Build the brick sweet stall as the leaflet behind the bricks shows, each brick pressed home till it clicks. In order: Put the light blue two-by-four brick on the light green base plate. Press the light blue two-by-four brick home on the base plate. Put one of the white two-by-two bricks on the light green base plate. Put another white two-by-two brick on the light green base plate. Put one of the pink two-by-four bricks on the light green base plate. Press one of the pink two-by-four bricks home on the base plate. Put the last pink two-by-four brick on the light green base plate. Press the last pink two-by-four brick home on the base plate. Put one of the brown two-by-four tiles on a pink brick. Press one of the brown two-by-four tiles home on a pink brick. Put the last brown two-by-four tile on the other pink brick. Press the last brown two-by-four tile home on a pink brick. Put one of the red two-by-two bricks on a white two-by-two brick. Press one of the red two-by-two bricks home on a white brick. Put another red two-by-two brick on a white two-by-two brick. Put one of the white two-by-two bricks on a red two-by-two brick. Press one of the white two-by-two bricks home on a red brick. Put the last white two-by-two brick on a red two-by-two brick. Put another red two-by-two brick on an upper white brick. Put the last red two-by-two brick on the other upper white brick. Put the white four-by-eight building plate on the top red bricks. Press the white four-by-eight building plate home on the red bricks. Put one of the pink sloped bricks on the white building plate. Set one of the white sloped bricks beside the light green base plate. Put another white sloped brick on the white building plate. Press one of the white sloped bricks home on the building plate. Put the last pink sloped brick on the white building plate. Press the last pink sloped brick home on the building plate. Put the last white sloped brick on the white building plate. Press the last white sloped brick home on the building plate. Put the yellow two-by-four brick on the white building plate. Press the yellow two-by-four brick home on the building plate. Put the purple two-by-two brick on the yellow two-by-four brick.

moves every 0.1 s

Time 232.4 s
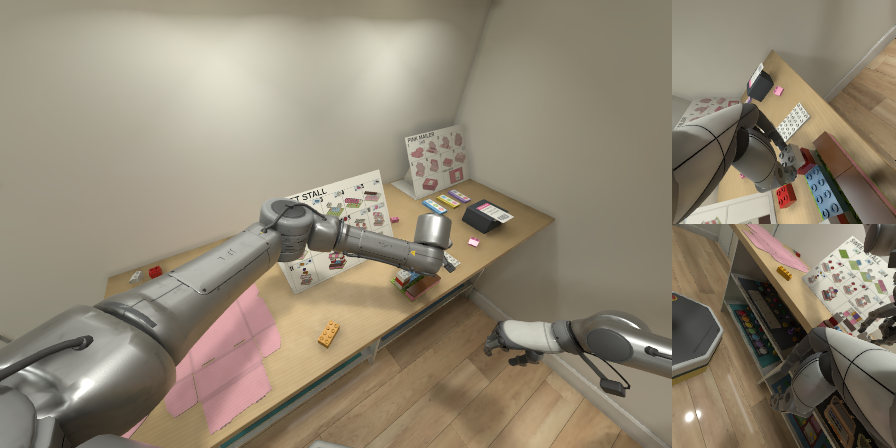C540 R601658310501600500411501545022t514524634i517577636m507547580r489543571e651556235 L570640377483596524416499446014t515471634i517430635m507451568r489453560e470575338 E509540

L498500500501499499500t502472490
L498502501501498498500t502472490
L498504501t502472490
L499505500t502472490
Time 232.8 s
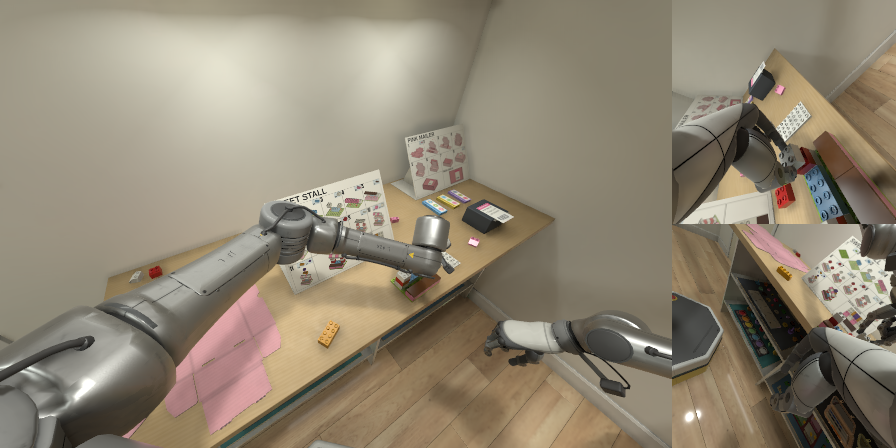C540 R601658310501600500411501545022t514524634i517577636m507547580r489543571e651556235 L569642378484596525417501444014t515471634i517430635m507451568r489453560e469576337 E509540

L499504499t502472490
L498502499t502472490
L498500498t502472490
Lt502472490
